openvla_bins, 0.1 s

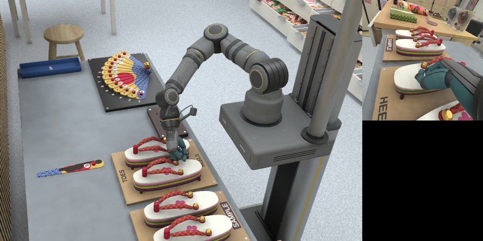R 7 134 1394, 42 78 46, -34 61 -72, 0, tips 29 54 85, 17 35 54, 5 34 54. Base. Camera 984, 5 -80 -60

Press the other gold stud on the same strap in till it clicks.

128 128 128 128 128 128 0 128 128 128 128 128 128 128 128 128 128 128 128
